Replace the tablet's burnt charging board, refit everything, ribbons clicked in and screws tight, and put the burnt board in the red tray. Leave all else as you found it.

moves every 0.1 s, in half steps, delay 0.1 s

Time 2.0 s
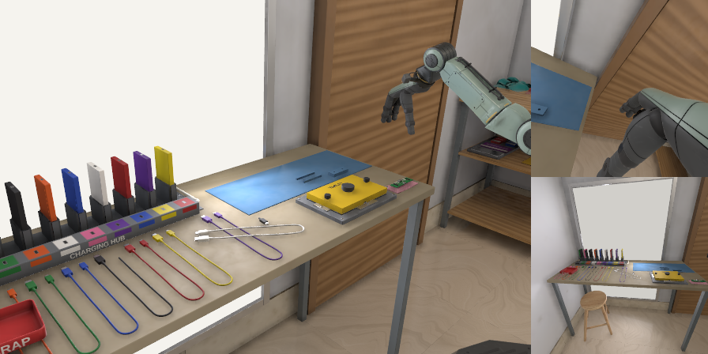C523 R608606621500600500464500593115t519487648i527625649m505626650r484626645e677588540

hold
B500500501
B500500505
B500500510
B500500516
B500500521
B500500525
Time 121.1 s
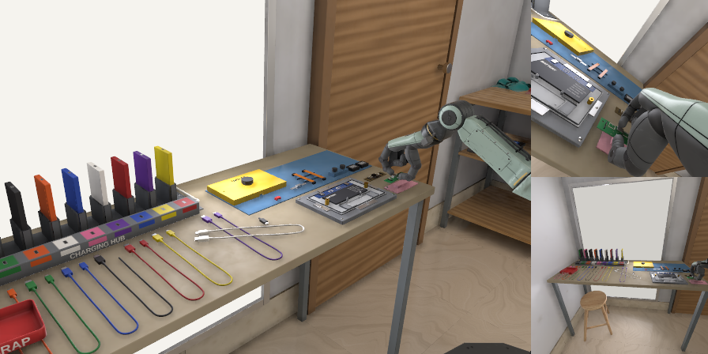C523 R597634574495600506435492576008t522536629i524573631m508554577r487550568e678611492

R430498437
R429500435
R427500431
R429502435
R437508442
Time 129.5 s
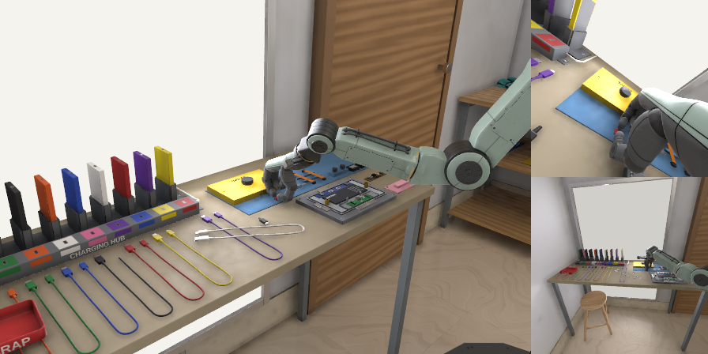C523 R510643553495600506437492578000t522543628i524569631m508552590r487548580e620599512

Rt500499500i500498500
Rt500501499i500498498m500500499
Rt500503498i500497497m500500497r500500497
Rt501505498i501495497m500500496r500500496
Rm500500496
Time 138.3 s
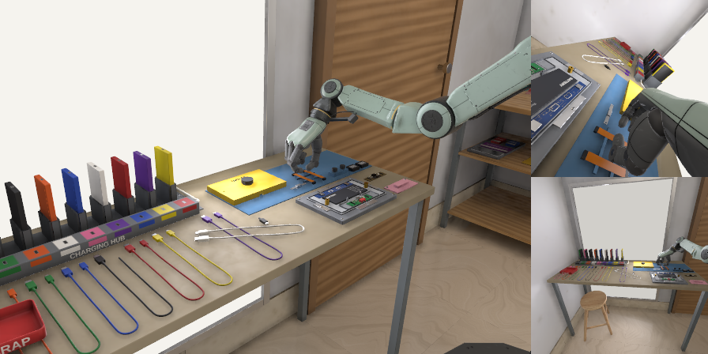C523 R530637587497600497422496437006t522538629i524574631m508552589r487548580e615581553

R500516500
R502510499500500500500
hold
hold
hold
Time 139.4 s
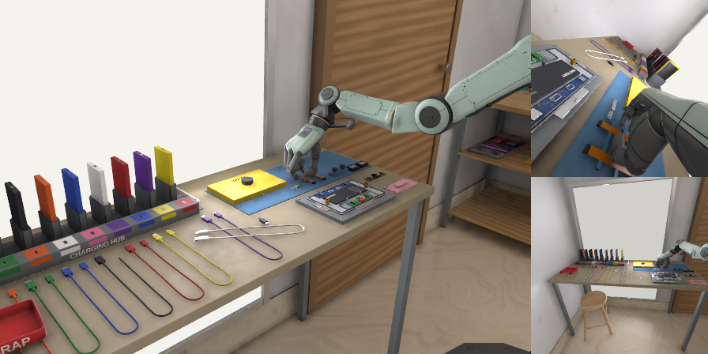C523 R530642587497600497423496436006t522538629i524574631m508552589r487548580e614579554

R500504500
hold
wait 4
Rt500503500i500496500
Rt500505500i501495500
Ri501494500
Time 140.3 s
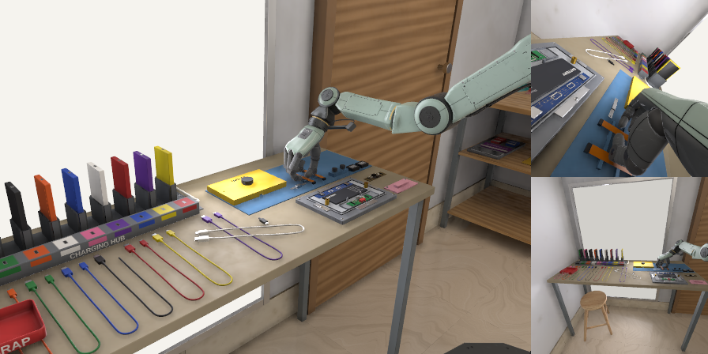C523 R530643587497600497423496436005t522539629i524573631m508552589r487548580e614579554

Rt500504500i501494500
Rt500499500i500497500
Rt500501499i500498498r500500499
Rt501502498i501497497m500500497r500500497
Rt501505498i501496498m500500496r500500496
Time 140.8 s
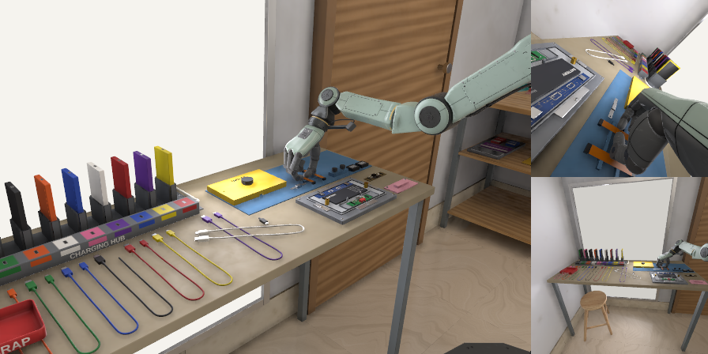C523 R530643587497600497423496436000t522542629i525567631m508552589r487548579e614579554

Rm500500496
Rm500500497r500501497
R502498499t500503499m500500497
R502494499
R502486499
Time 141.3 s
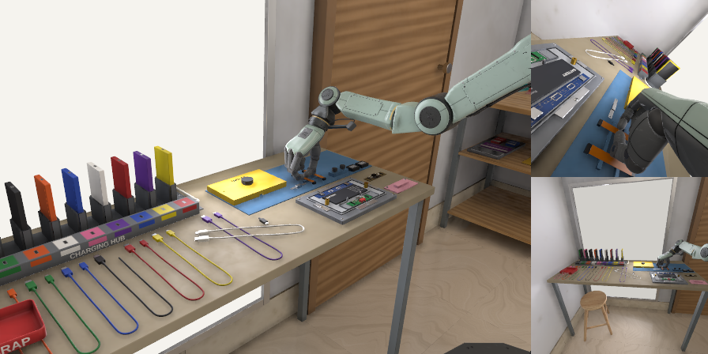C523 R530642587497600497423496436000t522544628i525566630m508553583r487549574e614579554

R504476494
R512472480
R526472462
R537476445
R544482433
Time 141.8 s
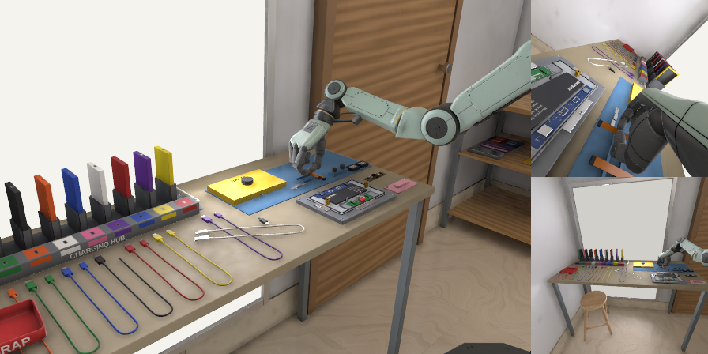C523 R533636583497600497423496436000t522544628i525566630m508553582r487549574e618585550

R548488426500502500500
R553496419
R556500416
R554504421
R545508430
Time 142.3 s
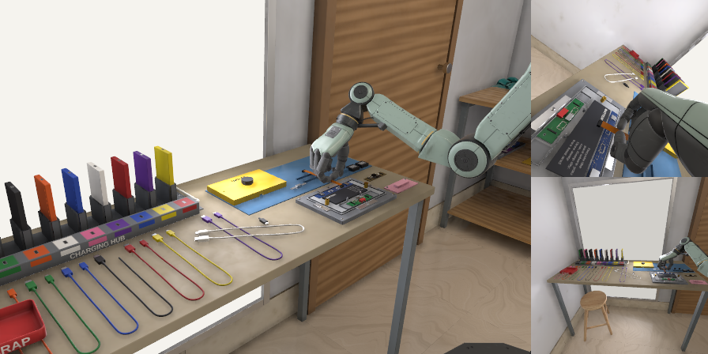C523 R548633561496600498422496437000t522544628i525566630m508553582r487549574e633600533

R532512452
R518514473
R505514488
R501510497
R500506500499500498500
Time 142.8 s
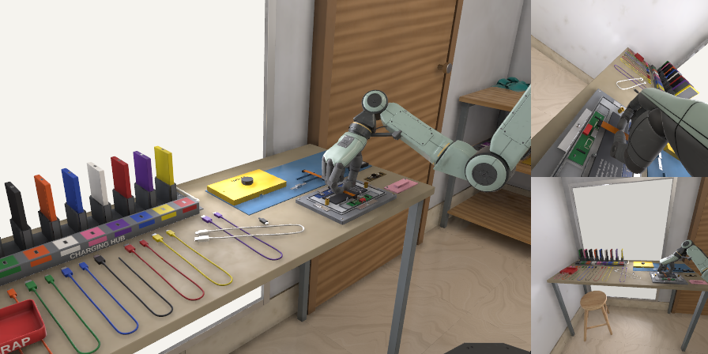C523 R555636551497600498422496437000t522544628i525566630m508553582r487549574e641606525

hold
hold
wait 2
R501502502500504500500
R501504502500508500500
R501504502500508500500
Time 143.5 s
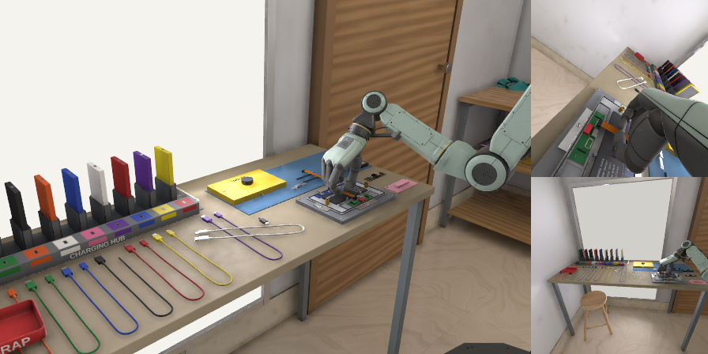C523 R555637551497600497421496438000t522544628i525566630m508553582r487549574e641606525

R500504500500506500500
R500504500
R500504500
R500504500
R500506500
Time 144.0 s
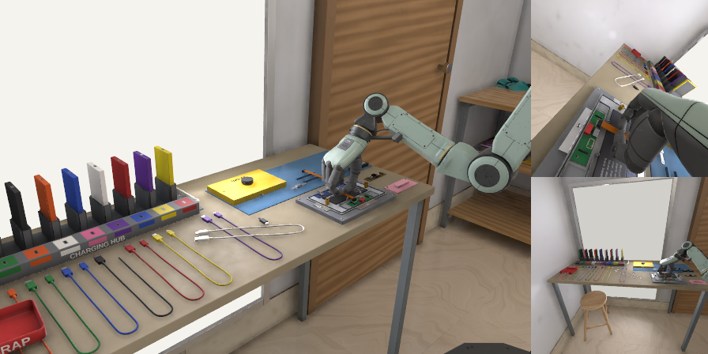C523 R555638552497600497419496442000t522544628i525566630m508553582r487549574e643606524

R500506500
R500508500
R500512500
R502514499
R500514500
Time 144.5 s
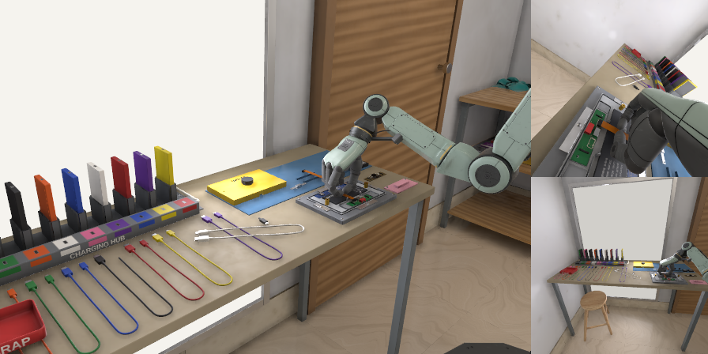C523 R555639552497600498419496442000t522543628i525566630m508553582r487549574e643606524

R500516500
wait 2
R500508500
R500500500
R500496500
R500494500
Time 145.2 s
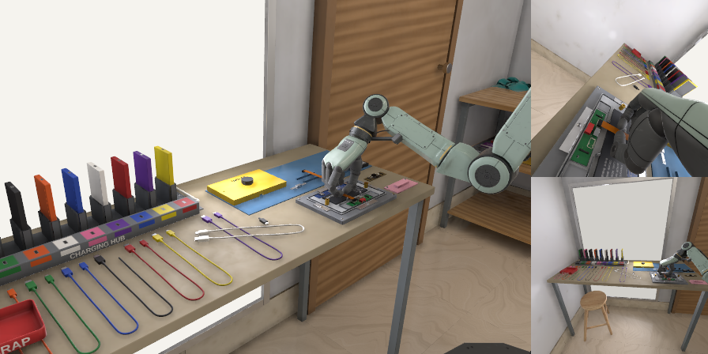C523 R555639552497600498419496442000t522543628i525566630m508553582r487549574e643606524

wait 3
Rt502503499r500500499
hold
hold
R500498500t501501499i500499499
R500500500t500499500i500500499r500500501
Ri500501500
Rt500499500
Rt500498500i500502500
Rt500497500i500503500
R500496500t500494500i499507500
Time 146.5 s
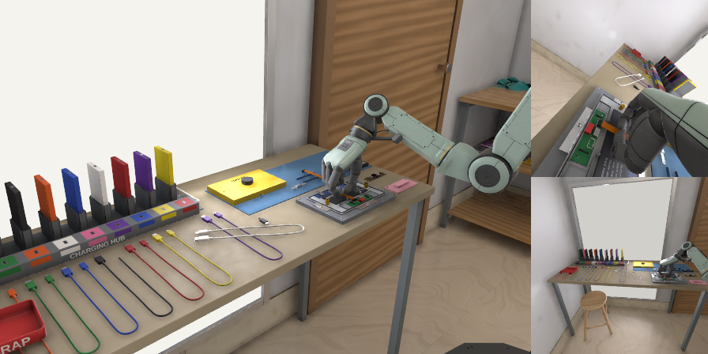C523 R555639552497600498419496442000t522543628i525566631m508553582r487549574e643606524

R500490500t500496500i498509500m500500504r500499503
R500484500t500499500i499506500m500500505r500499504
R501480502i499501500m500500505r500499504
R496482513i500499500r500500503
R489486528m500500502
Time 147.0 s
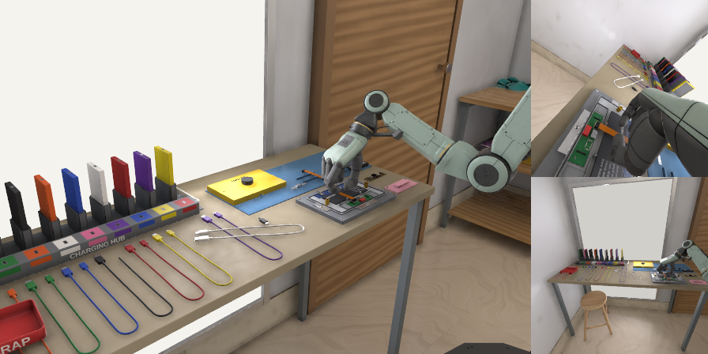C523 R555635552497600498419496442006t522539628i524575631m508552587r487548578e642606524

R481492552500498500500
R473496574500496500500
R465498591500496500500
R465500599500496500500
R465500596501496502500
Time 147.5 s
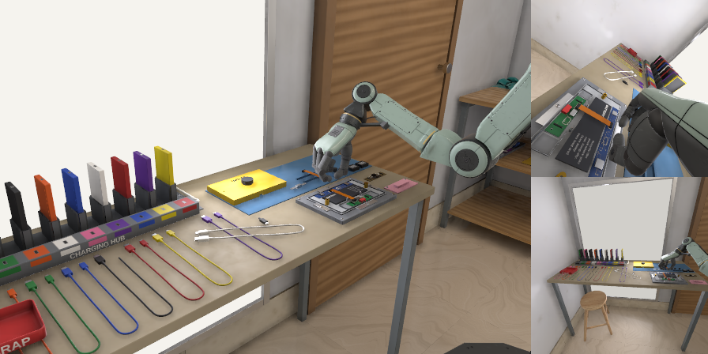C523 R549633568497600497420496440005t522539628i524575631m508552589r487548579e633599536

R467502590503496501500
R469508581503496501500
R474516569
R483522547501498502500
R490522525
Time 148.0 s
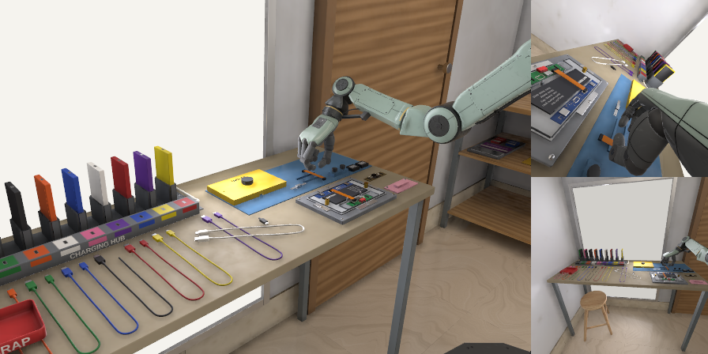C523 R540635592497600497423496437005t522539628i524574631m508552589r487548579e621583555

R496520509503500501500
R498514501
R501508497
hold
hold
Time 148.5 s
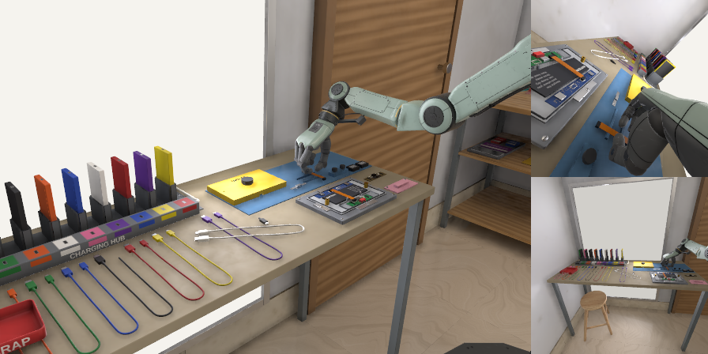C523 R539640595497600497423496436005t522539628i524574631m508552589r487548579e619580557

hold
hold
R500504500
R500508500500498500500
R500510500
R499508498500498500500
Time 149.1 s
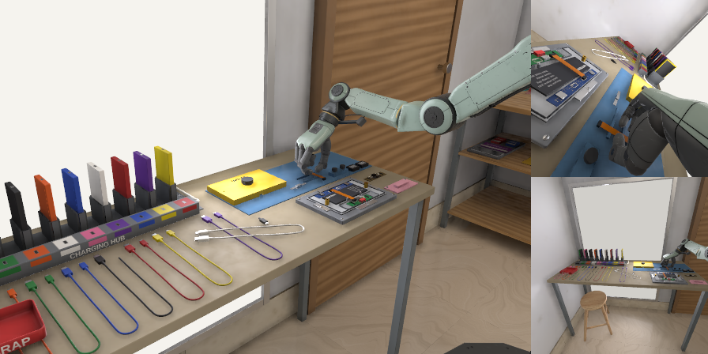C523 R539641595497600497423496436005t522539628i524574631m508552589r487548579e619580557

R499508498
hold
R500502500
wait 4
Rt500502500i500497500
Rt500504500i500495500
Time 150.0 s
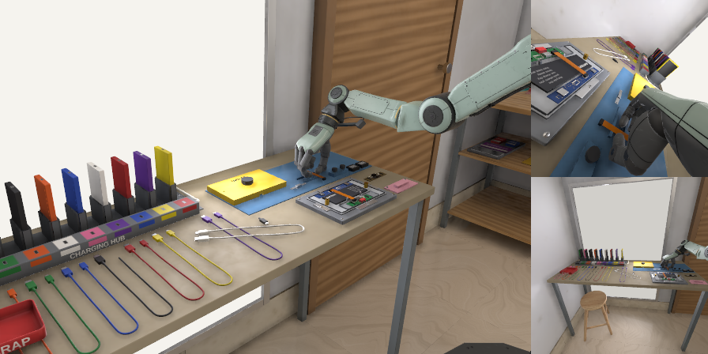C523 R539643595497600497424496435005t522539628i524574631m508552589r487548579e618580558

hold
Rt500503500i500495500
Rt500502500i500495500
Rt500498500i500499499
Rt501501499i501498498m500500499r500500499
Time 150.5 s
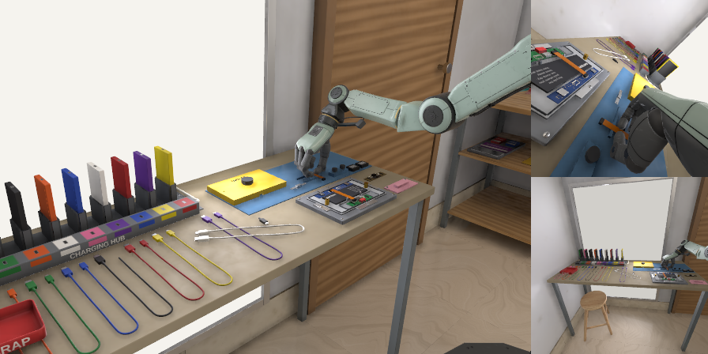C523 R539643595497600497424496435000t522543629i524569631m508552589r487548579e618580558

Rt501502498m500500497r500500497
Rt501504499i501497499m500500496r500500496
R500498500i500497499m500500496
R500496500m500500497r500501497
R500492500m500500498
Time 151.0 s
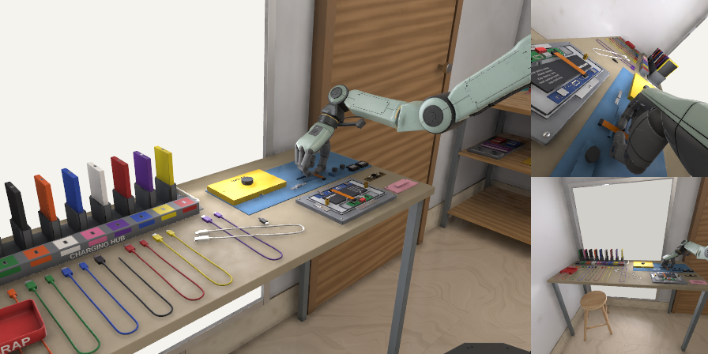C523 R539642595497600497424496435000t523543628i525567630m508552585r487549576e618580558

R501484497i500497499
R504476494t500503499m500500499
R512474480
R523474461
R533476445
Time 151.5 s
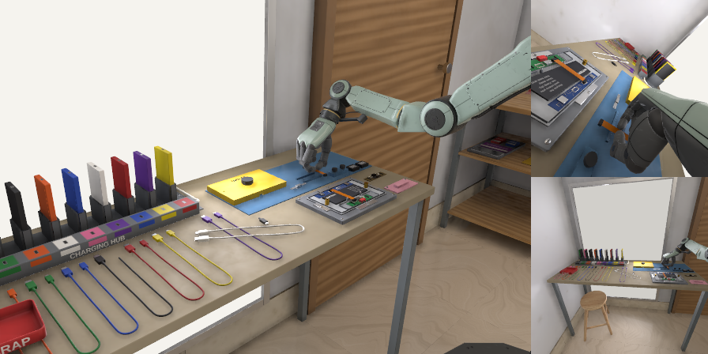C523 R540638593497600497424496435000t523544628i525567630m508552583r487550574e620582556

R538482434500502500500
R543488425
R548494418
R552500411497502499500
R551504414
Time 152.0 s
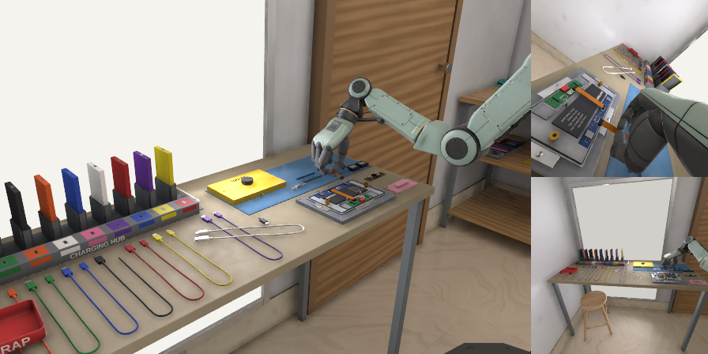C523 R549633577496600498423496436000t523544628i525567630m508552582r487550574e632597540

R545508426
R530512449
R517516471
R507514487499500498500
R501510497499500498500
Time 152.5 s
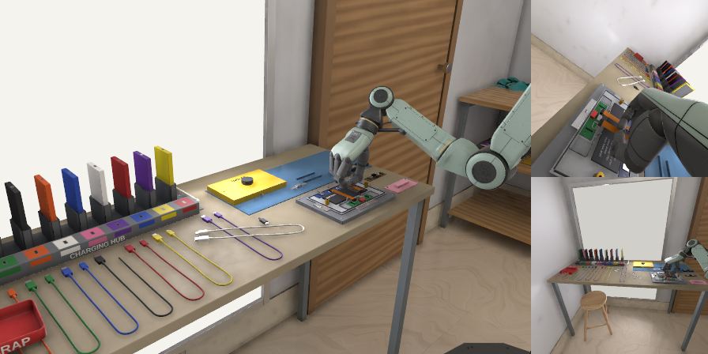C523 R561635558496600498422496437000t523544628i525567630m508552582r487550574e643606527

R499506498
hold
R500500500
hold
hold
R500502500500502500500
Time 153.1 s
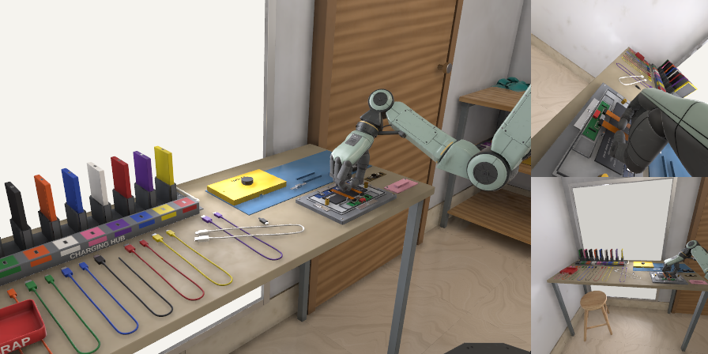C523 R561637557497600497422496437000t523544628i525567630m508552582r487550574e643606526

R503504501
R503504501500502500500
R501504502
R501504502
R500504500
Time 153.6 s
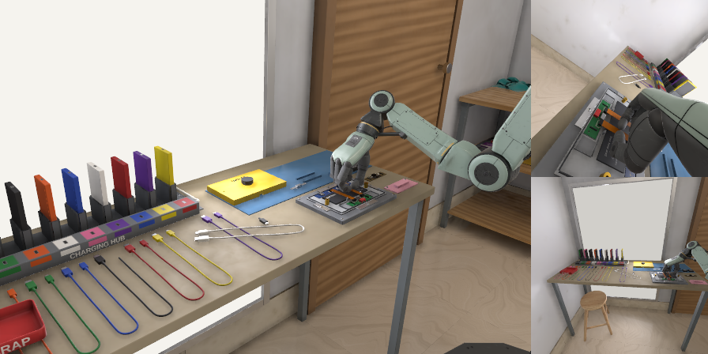C523 R561638557497600497421496438000t523544628i525567630m508552582r487550574e644606526

R500504500
R500506500
R500506500
R500508500
R500512500
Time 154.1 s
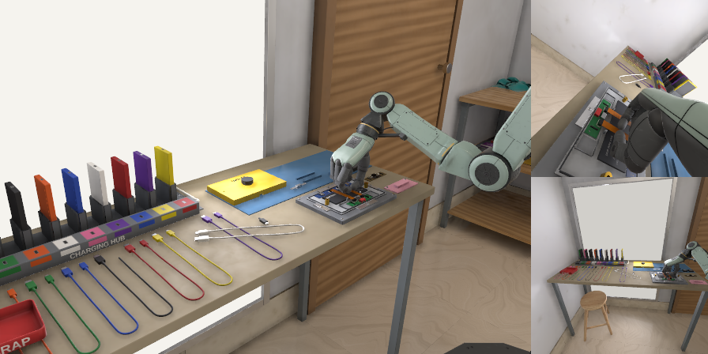C523 R561639557497600497422496438000t522544628i525567630m508552582r487550574e644606526

R500514500
R502516499
R500516500
hold
R500514500
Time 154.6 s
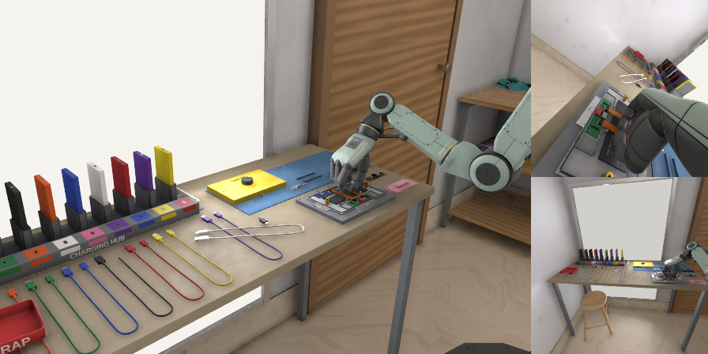C523 R561639557497600498422496438000t523544627i525567629m508552582r487550574e644606526

R500508500
R500500500
R500496500
R500494500
hold
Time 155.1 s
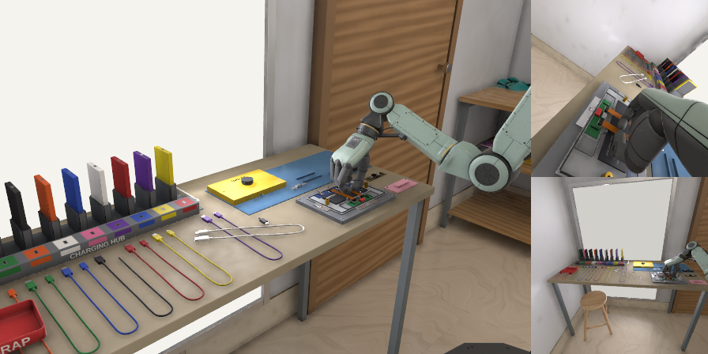C523 R561639557497600497421496438000t522544628i525567631m508552582r487550574e644606526

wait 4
R500498500t500502499i500498499
R500500500t500500499i500501500
Rt500499500
hold
Rt500498500i500502500
Rt500497500i500502500
R500496500t500493501i499506500
R500490500t500489502i499509500m500500503r500499503
R500484500t500489502i499511500m500500505r500499504
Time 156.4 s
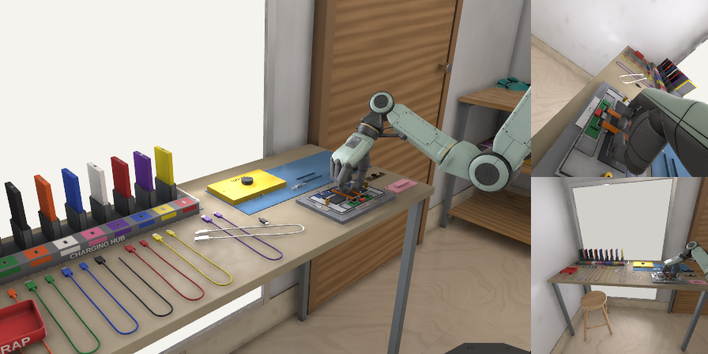C523 R561639557497600497421496438000t522542628i525569631m508552582r487550574e644606526

R501482502500502500500t500490501i499511500m500500505r500499504
R504482507500506500500t500495500i499507500m500500504r500500503
R506484512500510500500t500498499
R508490525500518500500
R513498538500526500500t500500499
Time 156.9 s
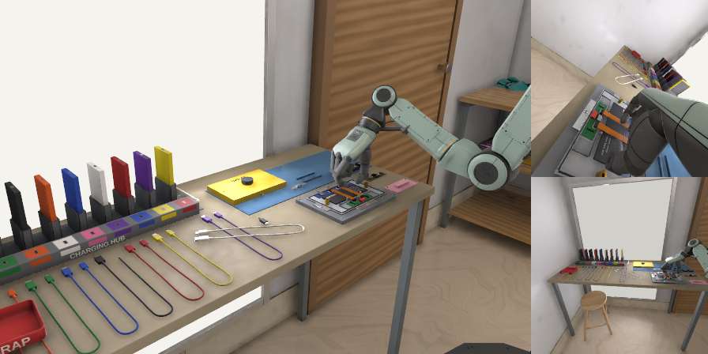C523 R562634559497600498419496442021t522528630i523584631m508552589r487548579e644606527

R516500546500532500500
R516500550500536500500
R516500550500536500500
R516500550502536499500
R517500552502536499500
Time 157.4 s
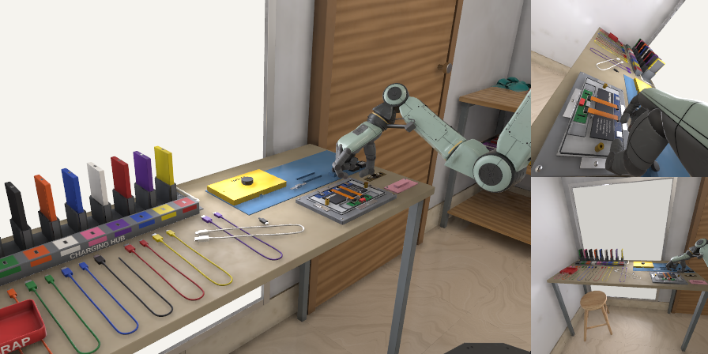C523 R566633571496600498405496469021t522528629i523585631m508552589r487549579e648607527

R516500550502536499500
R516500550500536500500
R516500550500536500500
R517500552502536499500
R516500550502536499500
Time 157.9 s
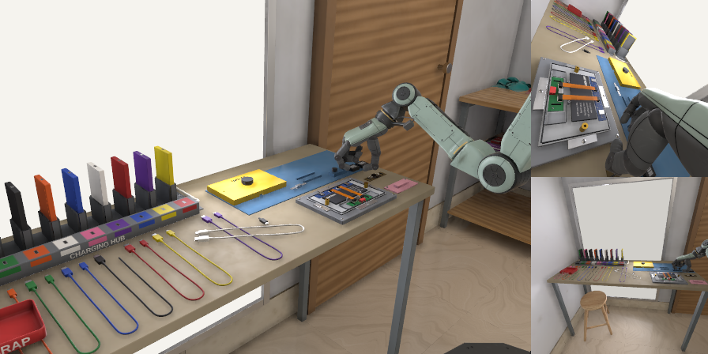C523 R571633586496600499400496504021t522528629i523585631m508552589r487549579e651608526

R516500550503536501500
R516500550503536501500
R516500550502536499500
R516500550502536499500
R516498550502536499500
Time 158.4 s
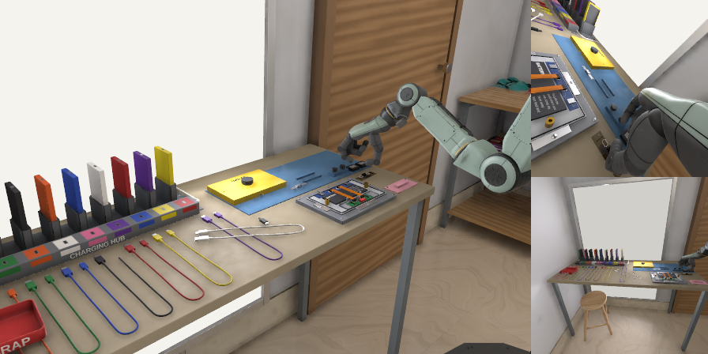C523 R575633600496600501408496538021t522528629i523585631m508552589r487549579e653608527

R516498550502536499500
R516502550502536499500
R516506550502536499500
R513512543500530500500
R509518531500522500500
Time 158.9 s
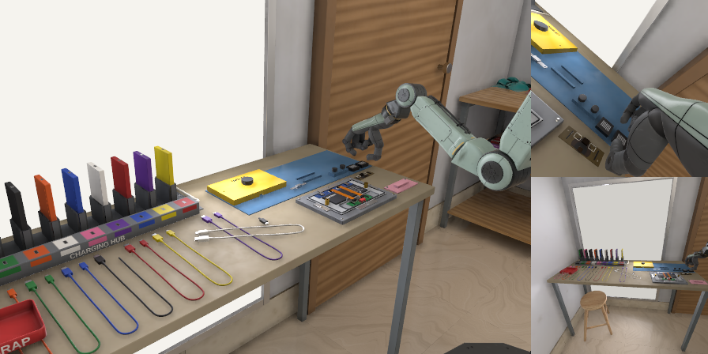C523 R580634615497600502426497567021t522528629i523585631m508552589r487549579e652607529

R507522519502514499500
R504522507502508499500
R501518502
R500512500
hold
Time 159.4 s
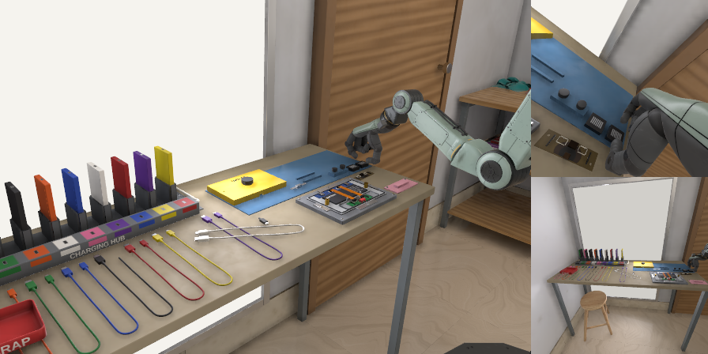C523 R582639620498600502435497576021t522528629i523585631m508552589r487549579e652607529

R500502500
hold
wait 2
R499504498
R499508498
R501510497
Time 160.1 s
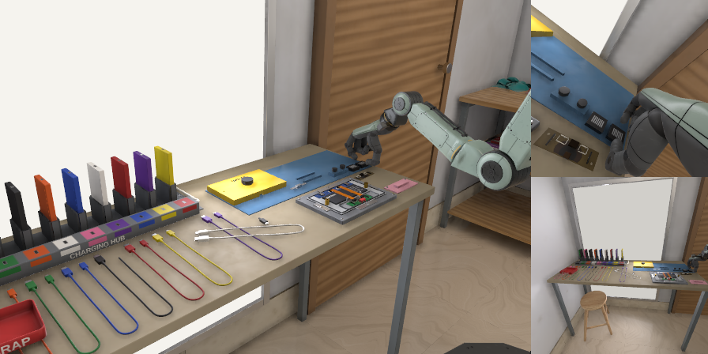C523 R582640620498600502435497576021t522528629i523585631m508552589r487549579e652607529

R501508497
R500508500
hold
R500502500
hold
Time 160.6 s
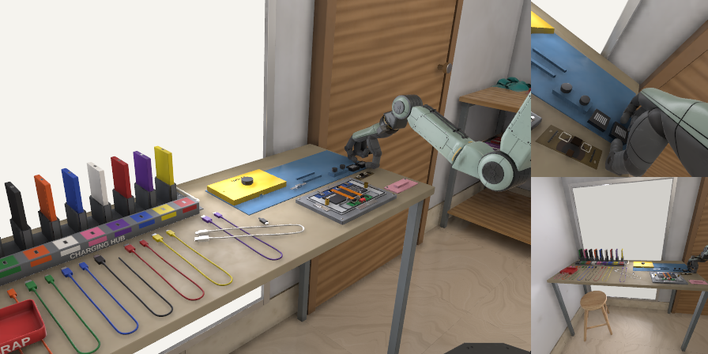C523 R582643619498600502435497576021t522528629i523585631m508552589r487549579e652607529

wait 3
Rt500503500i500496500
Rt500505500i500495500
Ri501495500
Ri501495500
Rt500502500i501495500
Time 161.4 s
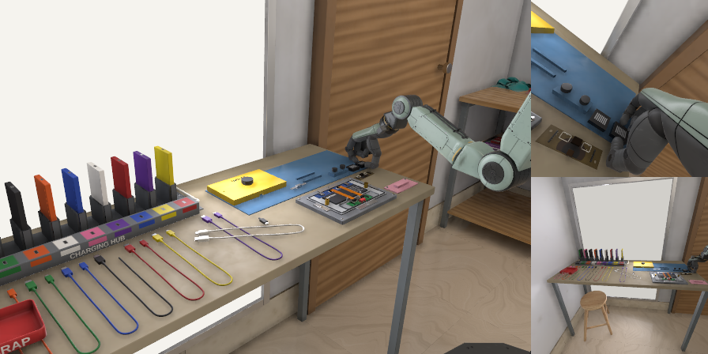C523 R582643619498600502435497576015t522532629i523580631m508552589r487549579e652607528

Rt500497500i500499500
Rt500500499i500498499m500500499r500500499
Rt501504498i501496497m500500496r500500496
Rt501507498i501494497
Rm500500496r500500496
